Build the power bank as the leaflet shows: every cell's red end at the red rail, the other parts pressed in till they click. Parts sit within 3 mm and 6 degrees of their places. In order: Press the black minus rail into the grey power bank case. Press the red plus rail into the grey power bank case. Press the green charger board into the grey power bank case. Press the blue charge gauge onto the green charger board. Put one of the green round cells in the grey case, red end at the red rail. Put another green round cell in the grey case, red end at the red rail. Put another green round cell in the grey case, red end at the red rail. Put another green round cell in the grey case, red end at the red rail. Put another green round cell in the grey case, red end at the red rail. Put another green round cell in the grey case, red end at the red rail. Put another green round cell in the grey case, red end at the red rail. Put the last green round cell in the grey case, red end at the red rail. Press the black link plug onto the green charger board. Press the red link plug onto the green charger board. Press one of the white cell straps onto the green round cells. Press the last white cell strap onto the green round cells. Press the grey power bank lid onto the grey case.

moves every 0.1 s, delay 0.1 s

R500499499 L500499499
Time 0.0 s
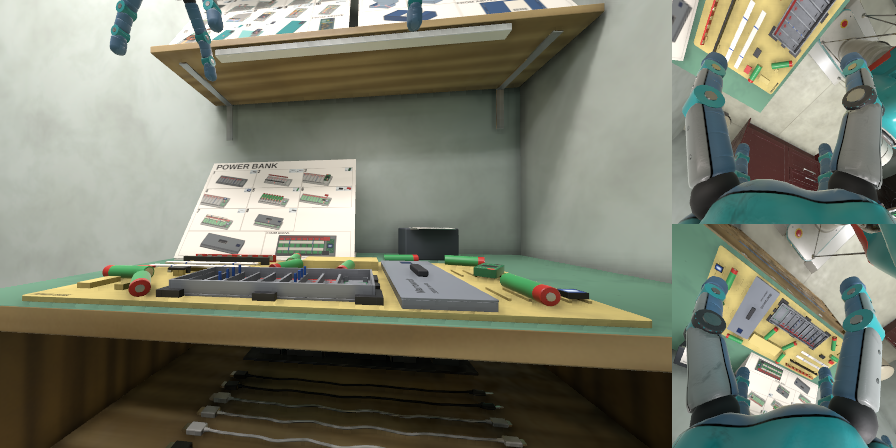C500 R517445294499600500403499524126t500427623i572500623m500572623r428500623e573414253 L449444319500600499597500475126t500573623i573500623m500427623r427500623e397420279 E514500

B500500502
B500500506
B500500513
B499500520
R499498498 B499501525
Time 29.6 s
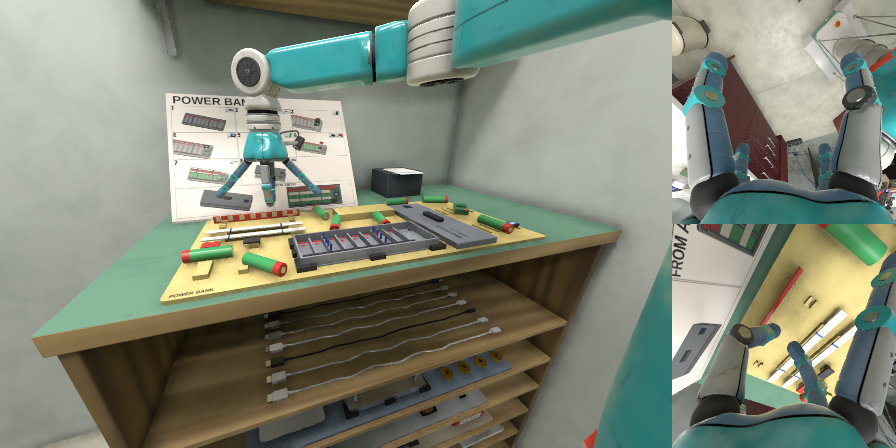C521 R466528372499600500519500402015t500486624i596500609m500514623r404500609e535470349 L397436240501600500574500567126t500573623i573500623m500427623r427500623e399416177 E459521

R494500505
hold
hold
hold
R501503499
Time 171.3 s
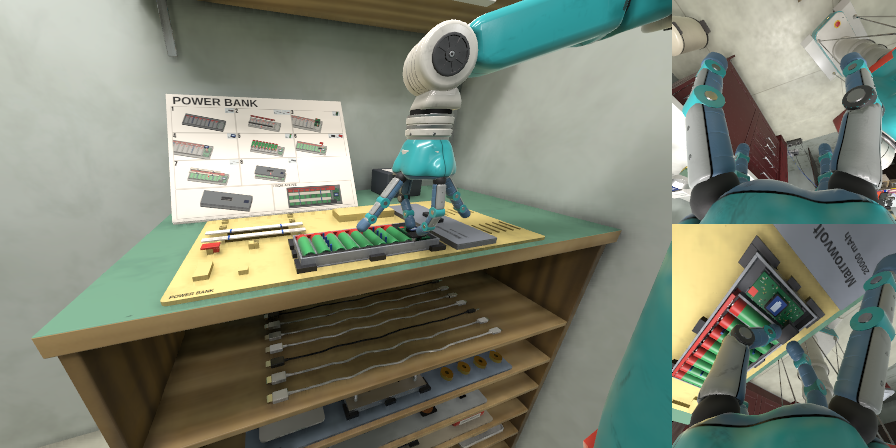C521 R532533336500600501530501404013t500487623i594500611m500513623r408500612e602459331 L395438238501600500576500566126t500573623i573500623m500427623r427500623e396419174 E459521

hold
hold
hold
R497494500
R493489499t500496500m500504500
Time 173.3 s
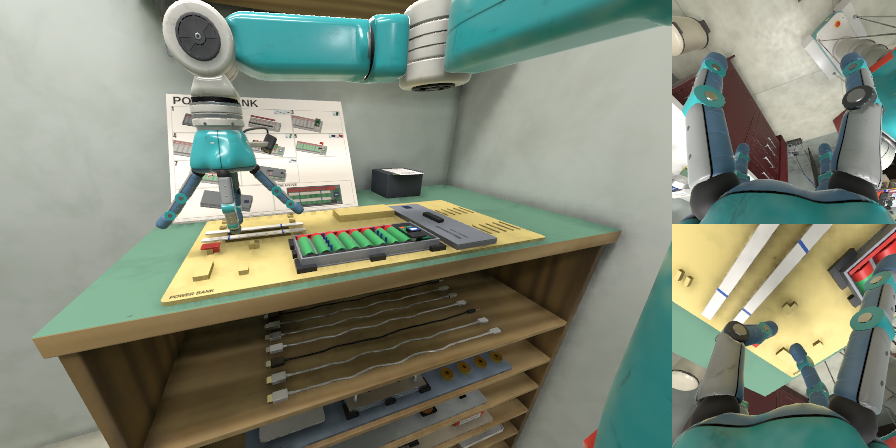C521 R462530333500600500529500404022t500482623i594500611m500518623r408500612e535474344 L395438238501600500576500566126t500573623i573500623m500427623r427500623e396419174 E459521

R476502498
R487501499e488499495
hold
hold
R501498499
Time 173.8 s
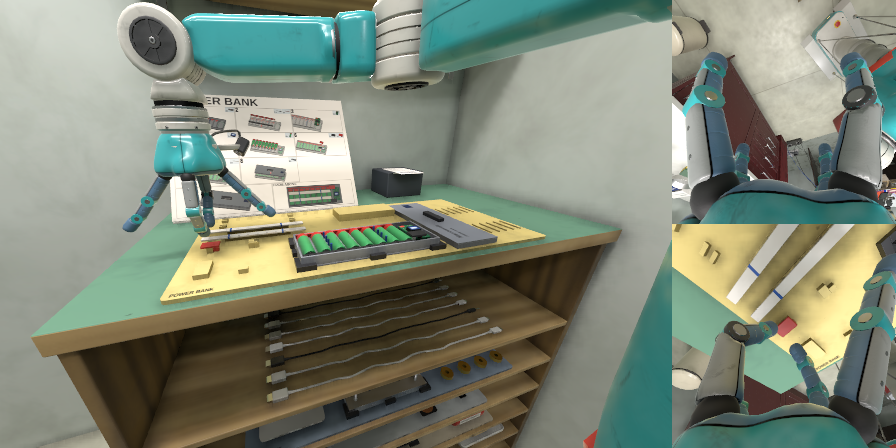C521 R453529336500600501530501405022t500482623i594500611m500518623r408500612e524472345 L397436240501600500574500567126t500573623i573500623m500427623r427500623e399416177 E459521

hold
R501503499499500500500
R501507498499499500500
R501508498
R500507499
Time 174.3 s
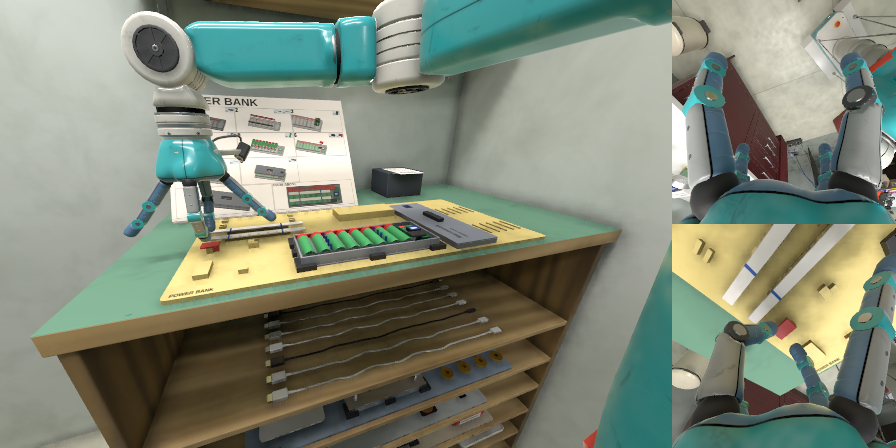C521 R453531335500600500531500405022t500482623i594500611m500518623r408500612e524473345 L397436240501600500574500567126t500573623i573500623m500427623r427500623e399416177 E459521

R500506499
R501504499
hold
R501500500
Rt500505500m500496500r496500496
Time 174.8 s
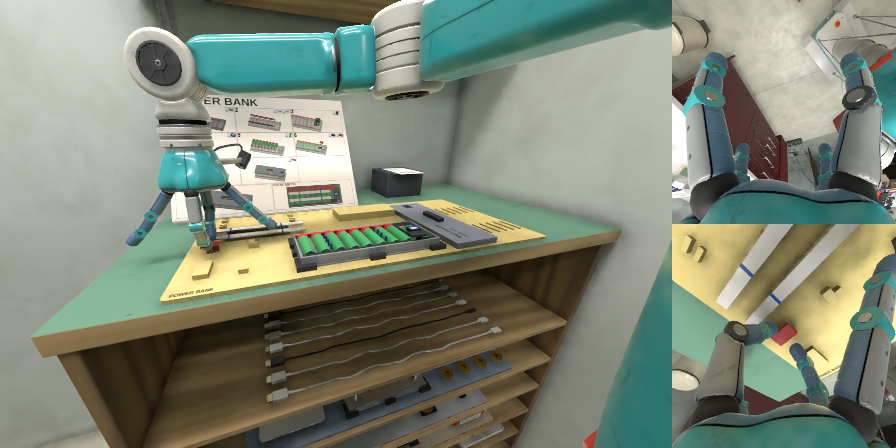C521 R453534335500600500531500405022t500482623i594500611m500518623r408500612e524475345 L397436240501600500574500567126t500573623i573500623m500427623r427500623e399416177 E459521

hold
Rt500505500m500495500
Rt500505500m500495500
Rt500505500m500495500
Rt500505500m500495500
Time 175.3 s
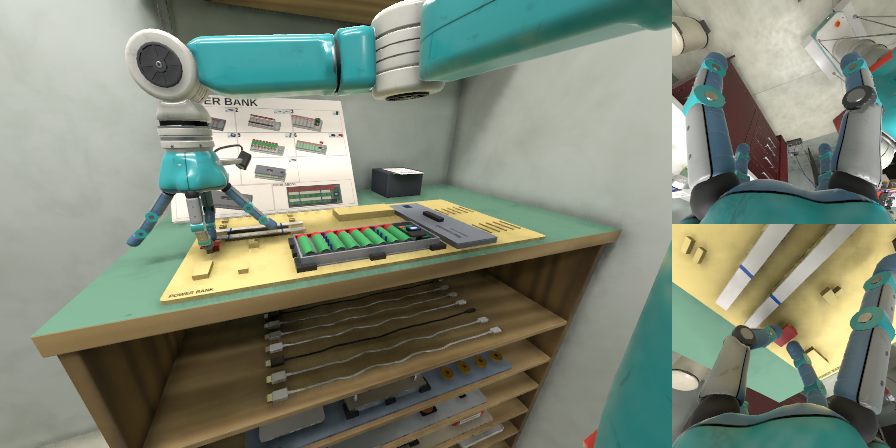C521 R453534336500600500531500405010t500489623i594500611m500512623r408500612e524475345 L397436240501600500574500567126t500573623i573500623m500427623r427500623e399416177 E459521

Rt500506500m500495500
Rt500506500m500494500
Rt500505500m500496500
Rt500503497i502500498m500494496r496500497
Rt500506495i499500501m500490493r499500499
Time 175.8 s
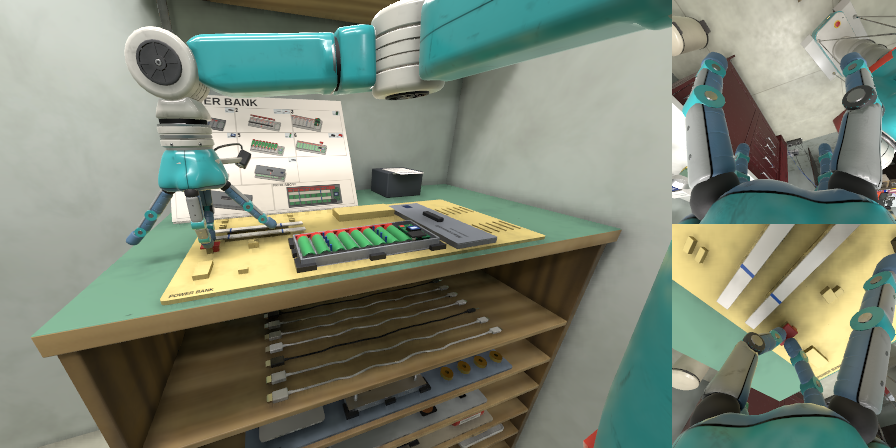C520 R453534336500600500531500405002t500494625i594500611m500509625r408500612e524475345 L397436240501600500574500567126t500573623i573500623m500427623r427500623e399416177 E459521

Ri497500502r502500502
Ri496500503r505500504
Ri496500503m500490495r505500504
Ri494500504r505500504
R501498499
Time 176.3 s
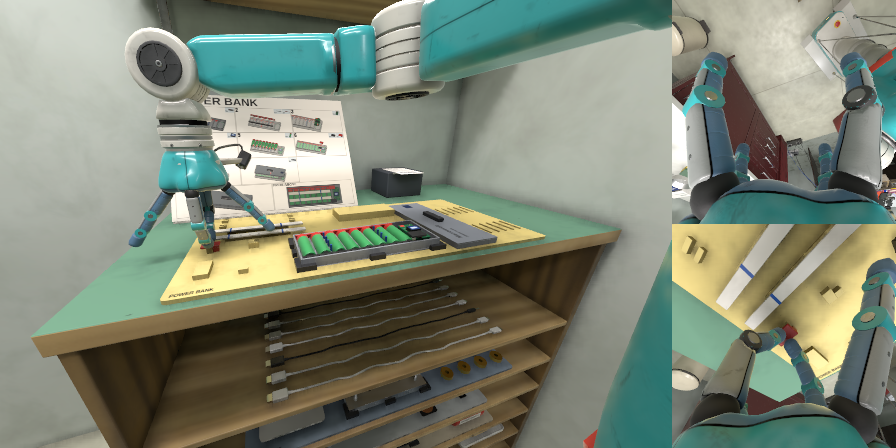C521 R453534336500600500531500405003t500493623i589500614m500510624r411500614e524475345 L397436240501600500574500567126t500573623i573500623m500427623r427500623e399416177 E459521

R502491500
R506483501i496500502
R515480503
R525483505i496500502
R534490508
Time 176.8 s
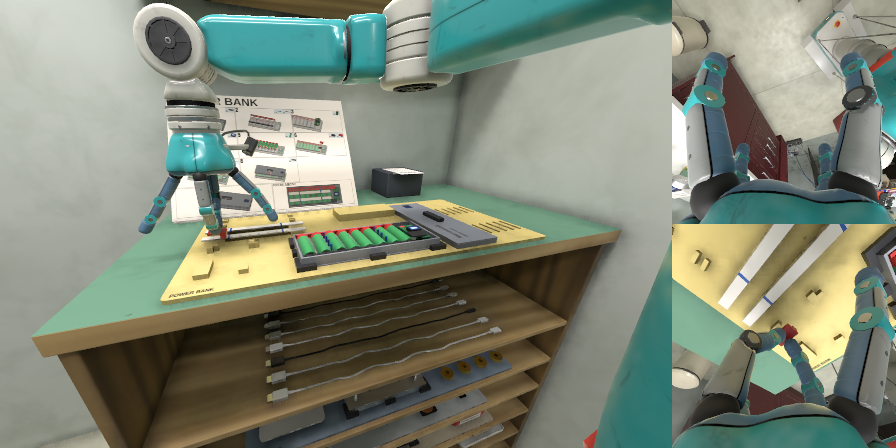C521 R457528337500600500531500405003t500493623i582500618m500510624r413500616e528472346 L397436240501600500574500567126t500573623i573500623m500427623r427500623e399416177 E459521

R541497509i497500502
R546499510e544493509
R549498511
R552498512
R554500513
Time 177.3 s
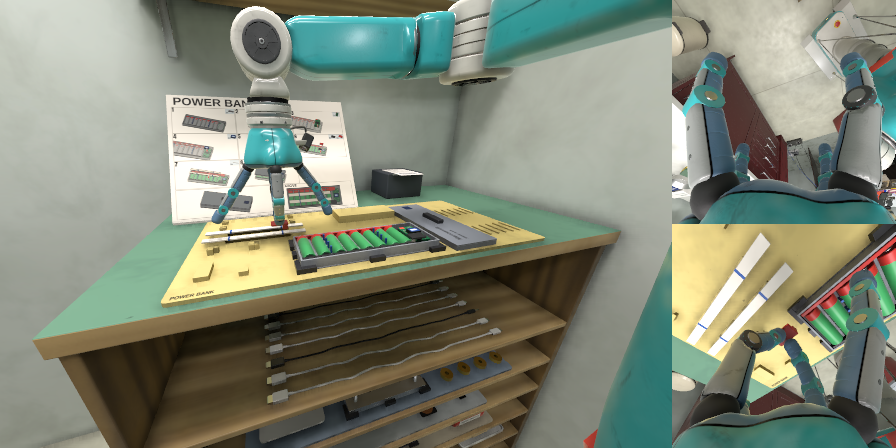C521 R481530339500600500530500404003t500493623i579500620m500510624r413500616e550471347 L395439238501600500576500566126t500573623i573500623m500427623r427500623e396419174 E459521

R554499513500500500500
R554498512
R552499512
R548500511
R545501510
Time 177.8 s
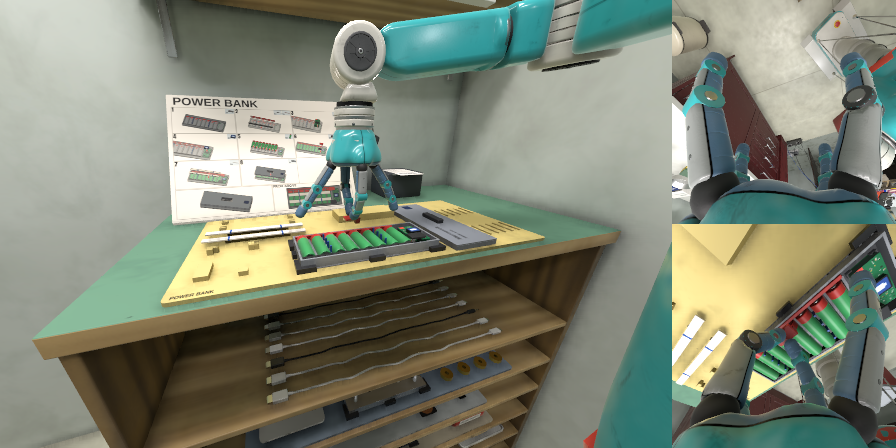C521 R510530346499600501530501404003t500493623i579500621m500510624r413500616e580467343 L395439238501600500576500566126t500573623i573500623m500427623r427500623e396419174 E459521

R540502509
R532502507
R525501505
R514500503
hold
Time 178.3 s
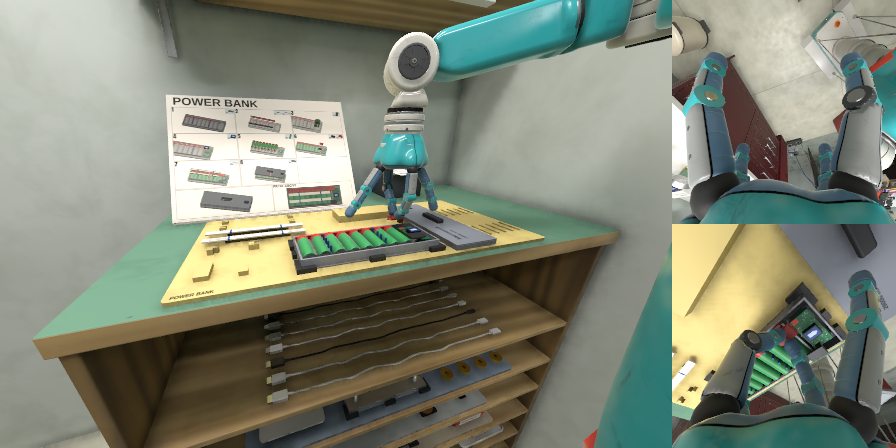C521 R528531350500600501530501404003t500493623i579500621m500510624r413500616e597462335 L395439238501600500576500566126t500573623i573500623m500427623r427500623e396419174 E459521

R500499500500501500500
hold
hold
R500500499501501500500
R500502499
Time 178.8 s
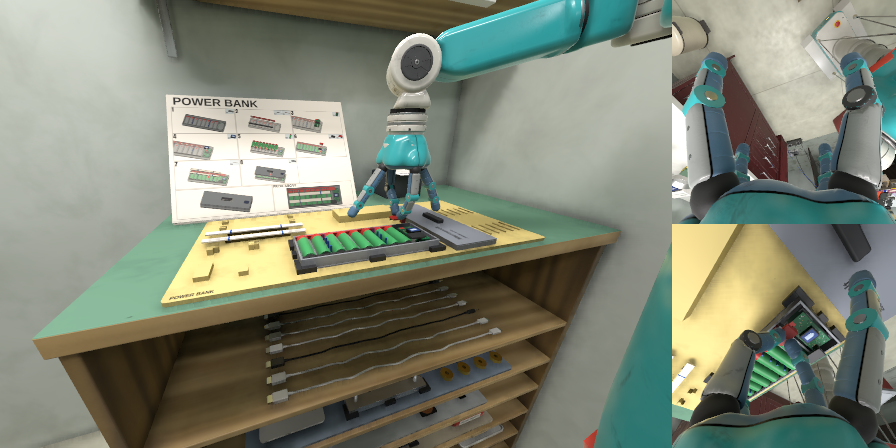C521 R529532350500600501529501404003t500493623i579500621m500510624r413500616e598462334 L395439238501600500576500566126t500573623i573500623m500427623r427500623e396419174 E459521

R500503499501501501500
R500503500
R501503500
R500503499
R500504499
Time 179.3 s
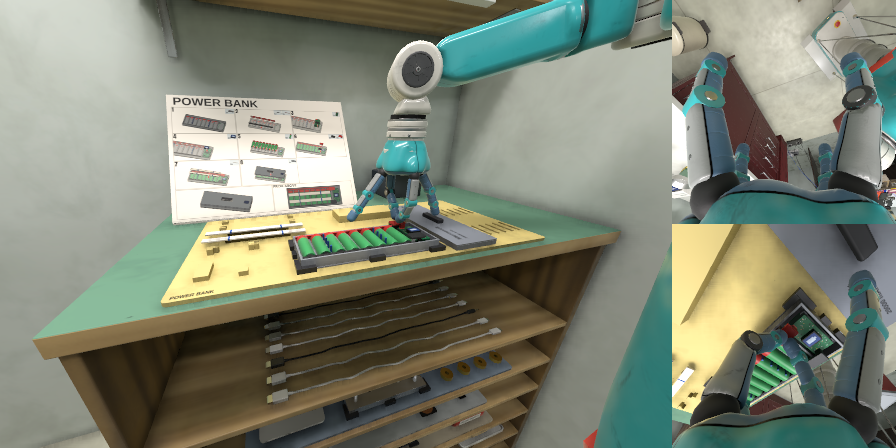C521 R528534350499600502527502404000t500496622i579500621m500506622r413500616e598463334 L395439238501600500576500566126t500573623i573500623m500427623r427500623e396419174 E459521

R501506500
R501508500
R501510500
R501510499
R501509499
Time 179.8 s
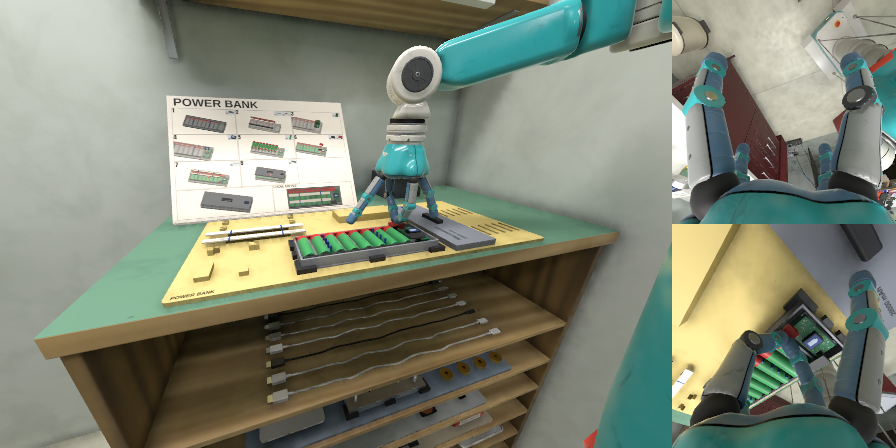C521 R528535351498600503527503404000t500496621i579500621m500506621r413500616e597463335 L395439237501600500576500566126t500573623i573500623m500427623r427500623e396419175 E459521

R501503499t500500499i505500497m500497499r497500498
R501497499t500495501i511500493m500503501r493500495
R501495500t500491502i514500490m500507502r494500495
R500494500m500507502
Rt500495501i509500493r497500497
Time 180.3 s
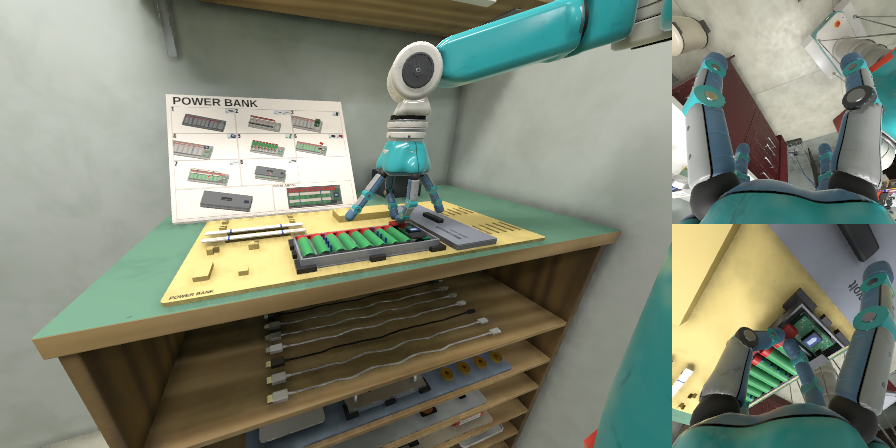C521 R528534350499600502527502404006t500490623i589500614m500509622r410500614e598463334 L395439237501600500576500566126t500573623i573500623m500427623r427500623e396419174 E459521

Ri505500496
hold
R501498499i501500499m500501500
hold
hold
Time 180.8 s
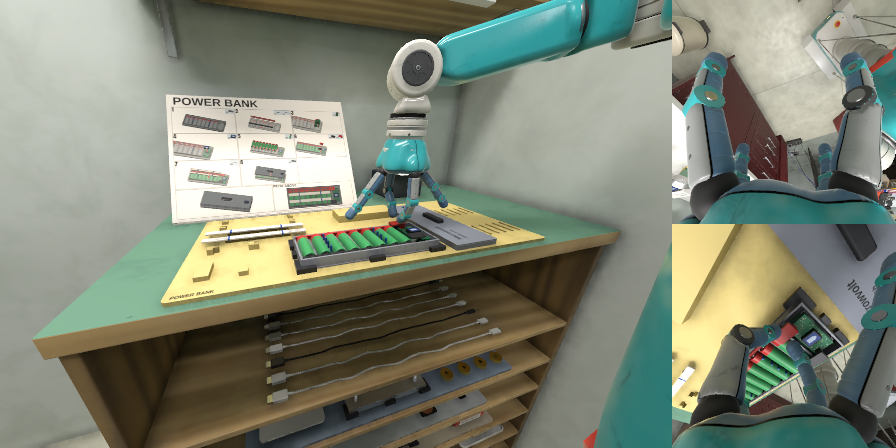C521 R528533350499600502527502404012t500487623i596500609m500513623r410500614e598463334 L395439238501600500576500566126t500573623i573500623m500427623r427500623e396419174 E459521

hold
hold
hold
hold
hold
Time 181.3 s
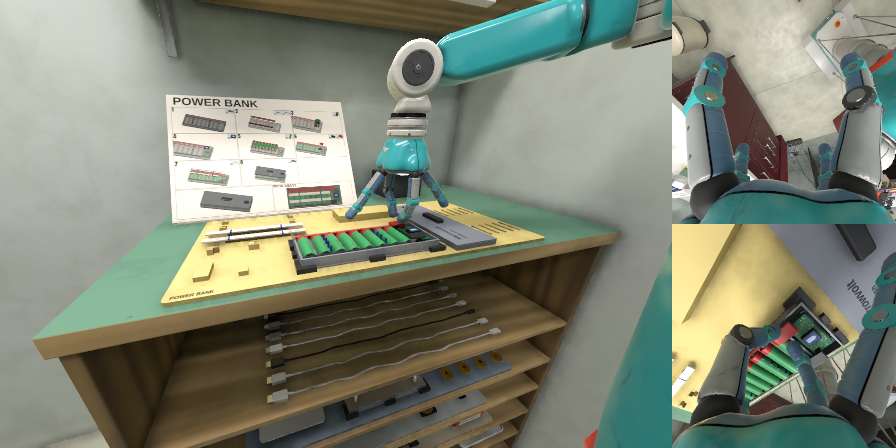C521 R528533350499600502527502404013t500487623i596500608m500513623r410500614e598463334 L395439238501600500576500566126t500573623i573500623m500427623r427500623e396419174 E459521

hold
hold
hold
hold
hold
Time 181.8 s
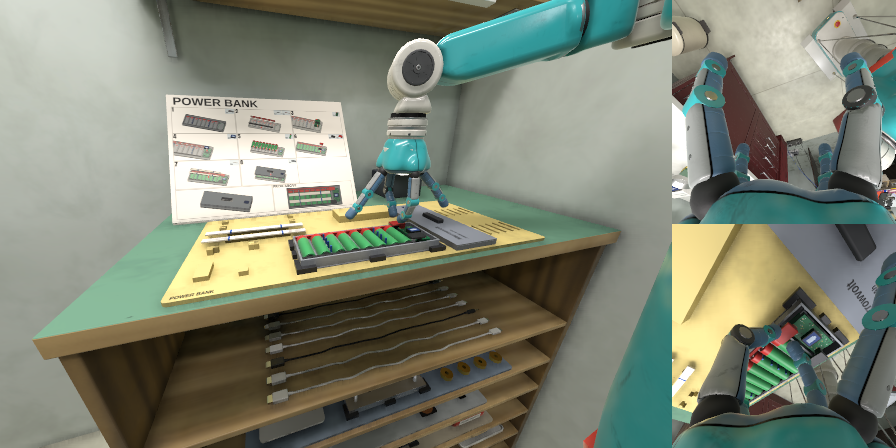C521 R528533350499600502527502404013t500487623i596500608m500513623r410500614e598463334 L395439238501600500576500566126t500573623i573500623m500427623r427500623e396419174 E459521

hold
R497494500
R493490500t500497500m500503500
R483490500e486501508
R474493501e477505513
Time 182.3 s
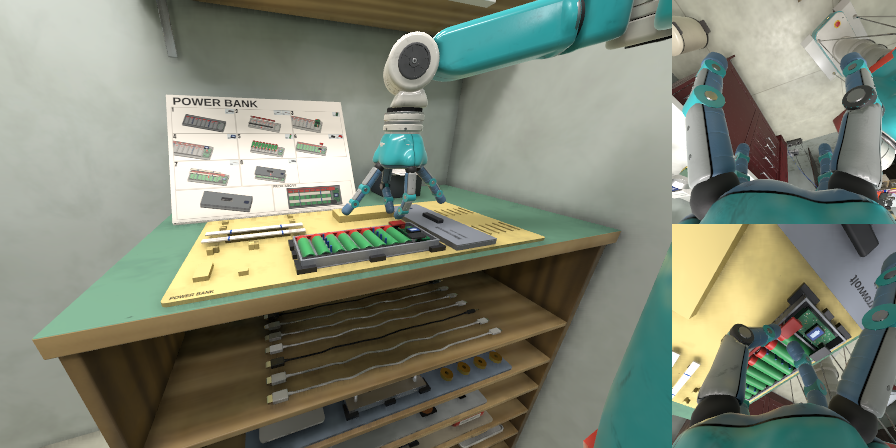C521 R526531350499600502527502404015t500486623i596500608m500514623r410500614e597463335 L395439238501600500576500566126t500573623i573500623m500427623r427500623e396419174 E459521

R465496502e467509517
R459498502500499500500
R455499501
R451499501
R449499501500500500500
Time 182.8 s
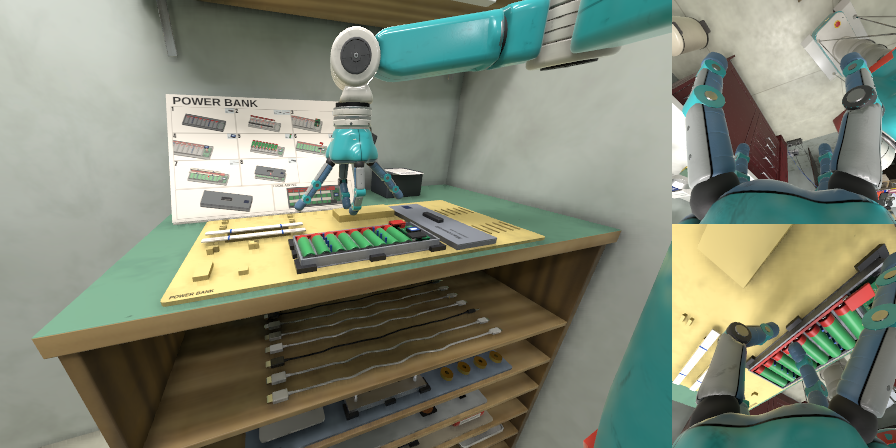C521 R504529351499600502528502404019t500484623i596500608m500516623r410500614e579467343 L395438238501600500576500566126t500573623i573500623m500427623r427500623e396419174 E459521

R449499501
R450500502
R453500502500499500500
R457502501
R461503500e461503495
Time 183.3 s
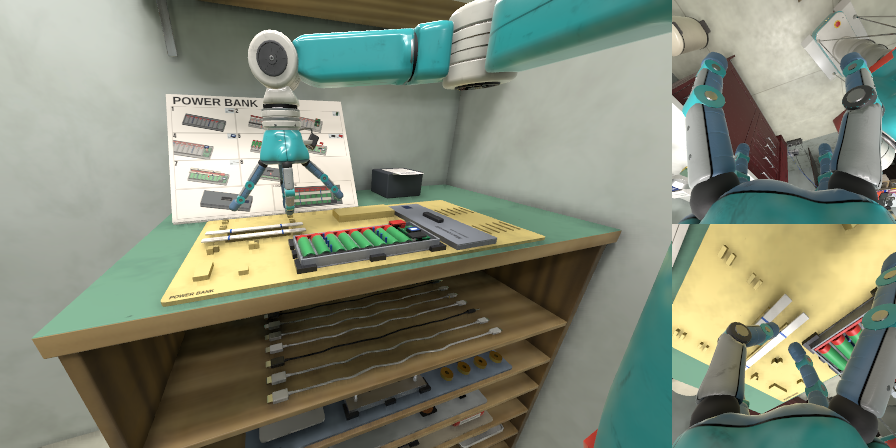C521 R477530352500600500529500404019t500484623i596500608m500516623r410500614e552473347 L395438238501600500576500566126t500573623i573500623m500427623r427500623e396419174 E459521

R469504500500500501500
R476502500
R487501500
hold
hold
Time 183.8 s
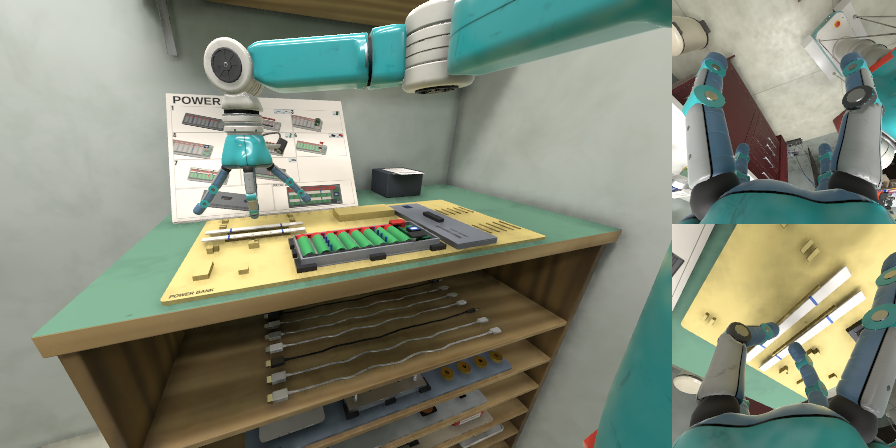C521 R464529356499600500531500405019t500484623i596500608m500516623r410500614e536472349 L397436240501600500574500567126t500573623i573500623m500427623r427500623e399416177 E459521

hold
hold
hold
R501503499
R501507499
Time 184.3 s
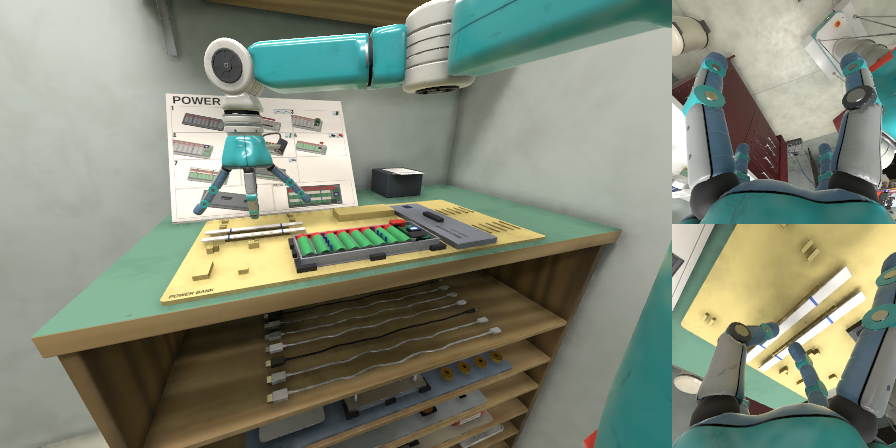C521 R464530356499600500531500405019t500484623i596500608m500516623r410500614e536472349 L397436240501600500574500567126t500573623i573500623m500427623r427500623e399416177 E459521

R501509499
R500509499
R500507499
R500504500
R501502500
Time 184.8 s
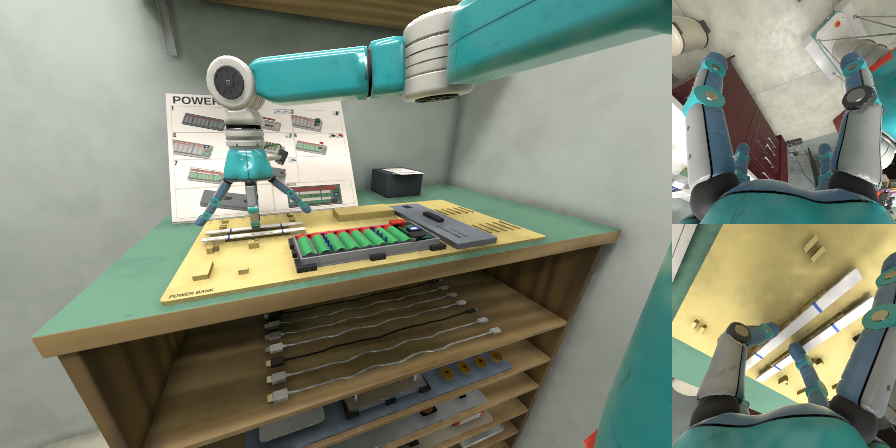C521 R464535356499600500531500405019t500484623i596500608m500516623r410500614e536475349 L397436240501600500574500567126t500573623i573500623m500427623r427500623e399416177 E459521

hold
hold
Rt500504500m500495500r493500494
Rt500505500
Rt500505500m500494500
Rt500505500m500494500
